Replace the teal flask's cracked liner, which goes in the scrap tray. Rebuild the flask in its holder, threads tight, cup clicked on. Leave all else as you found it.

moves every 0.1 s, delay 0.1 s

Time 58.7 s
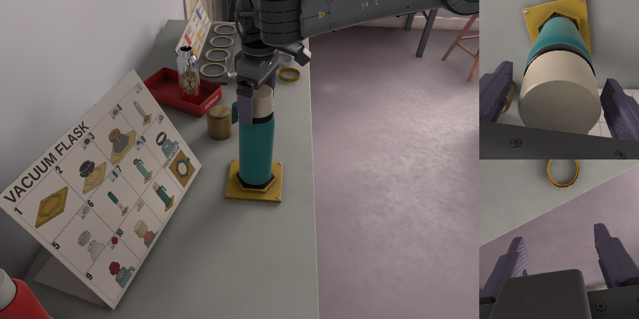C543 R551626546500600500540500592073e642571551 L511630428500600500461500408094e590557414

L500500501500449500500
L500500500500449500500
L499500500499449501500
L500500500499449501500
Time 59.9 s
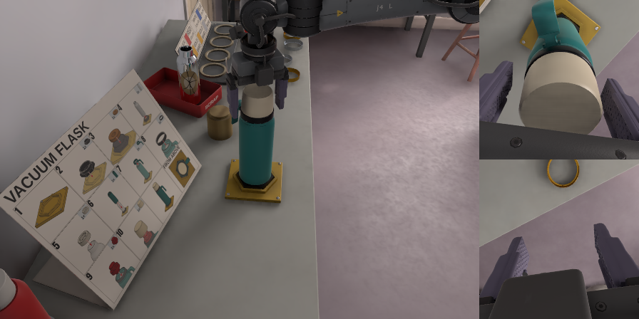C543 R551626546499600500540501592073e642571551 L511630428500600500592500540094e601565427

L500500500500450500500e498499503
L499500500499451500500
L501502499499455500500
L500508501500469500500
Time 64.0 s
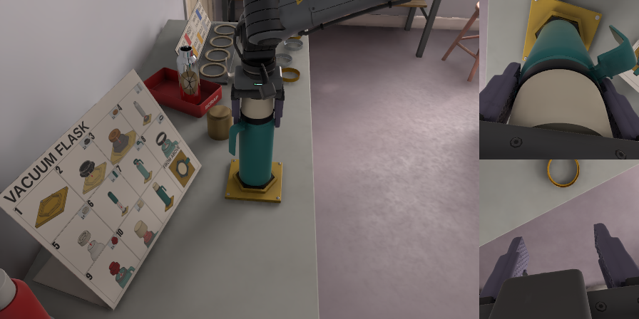C543 R551626546499600500540501592073e642571551 L511639428500600500401500512079e579545406

L500500500500552500500
L500500501500552500500
L500500500500552500500
L500500500500552500500
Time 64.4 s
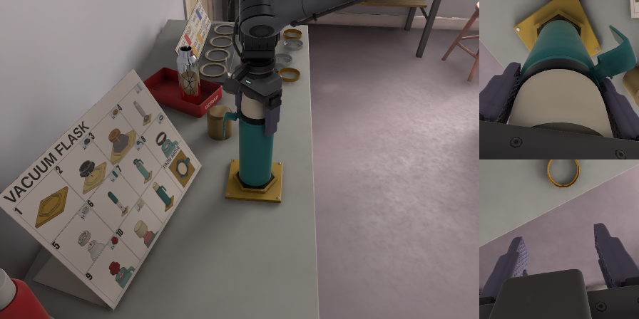C543 R551626546499600500540501592073e642572551 L511640428500600500440500580079e575541405

L500500500500552500500
L500500500500550500500
L500500500500547500500
L500500500500538500500
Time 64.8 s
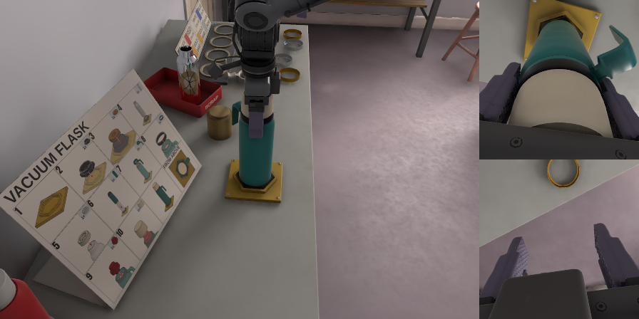C543 R551626546499600500540501592073e642572551 L511640428500600500515500599079e573537405

L500500500500528500500
L500500500500522500500
L500500500500519500500
L500500500500516500500
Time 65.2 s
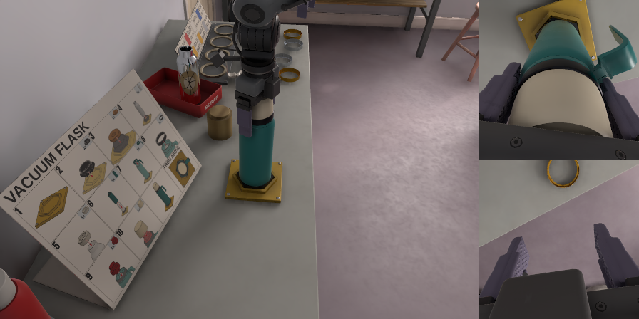C543 R551626546499600500540500592073e642572551 L511640428500600500559500581079e571535405

L500500500500513500500
L500500499500510500500
L500500499500507500500
L500500499500506500500
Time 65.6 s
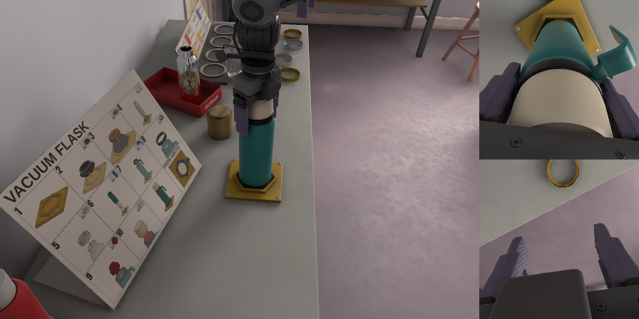C543 R551626546500600500540500592073e642572551 L511640428500600500573500568079e570534405

L500500499500506500500
L500500500500506500500
L500500500500506500500
L500500500500506500500
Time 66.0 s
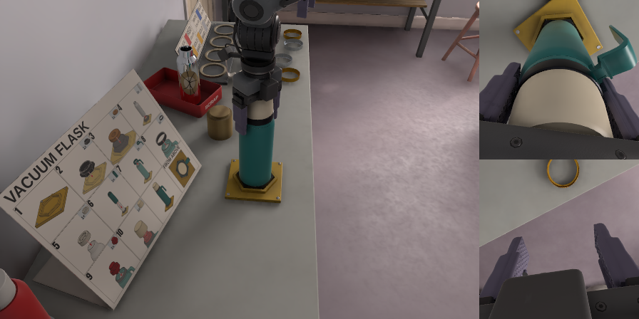C543 R551626546499600500540500592073e642572551 L511640428500600500578500562079e570533405

L500500499500506500500
L500500499500507500500
L500500500500500500500
hold
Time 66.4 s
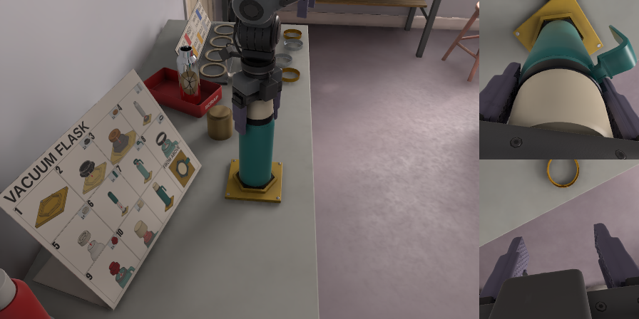C543 R551626546500600500540500592073e642572551 L511640428500600500581500559079e570533405

hold
hold
hold
L500500500500500500515
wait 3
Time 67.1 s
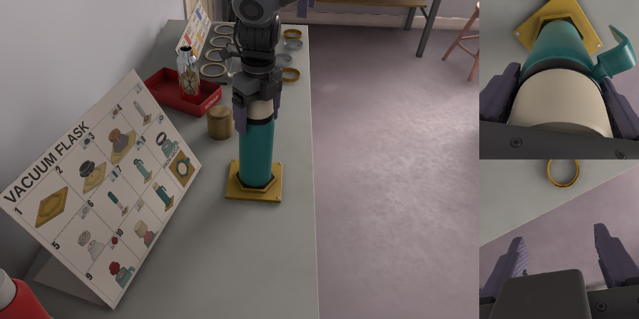C543 R551626546500600500540501592073e642572551 L511640429500600500580500560079e570533405

hold
hold
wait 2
L500491500
L500480500
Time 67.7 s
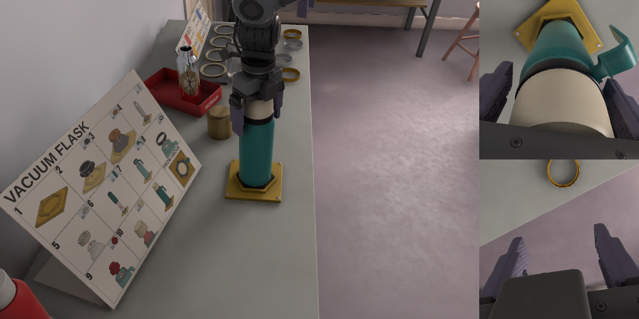C543 R551626546499600500540501592073e642572551 L511640429500600500580500560094e570533405

L499468499
L500460499
L500458499
L500460500
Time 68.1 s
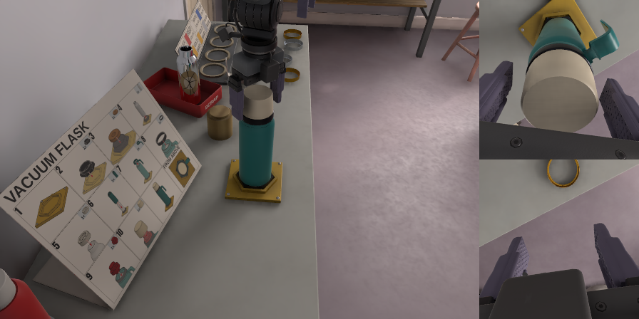C543 R551626546500600500540501592073e642572551 L511627428500600500580500560094e570528396

L500469501e496481489
L500480500e495481493
L501491500e497489497
hold
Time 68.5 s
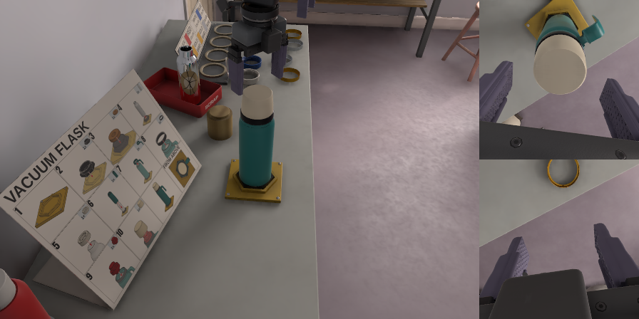C543 R551626546499600500540501592073e642572551 L511613428500600500580500560094e569520391

hold
hold
hold
hold
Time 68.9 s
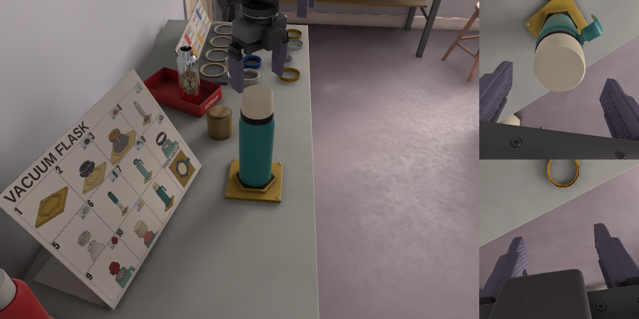C543 R551626546499600500540501592073e642571551 L511612428500600500580500560094e569519391

hold
hold
hold
hold
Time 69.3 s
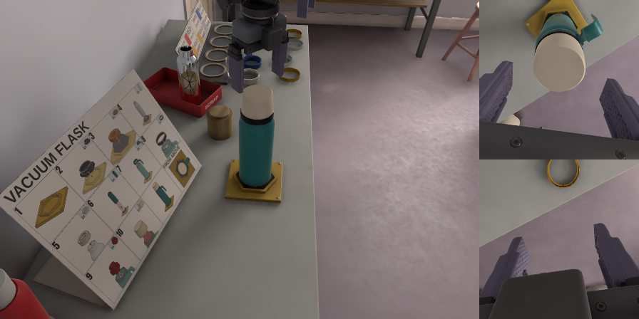C543 R551626546499600500540501592073e642571551 L511612428500600500580500560094e569519391

done
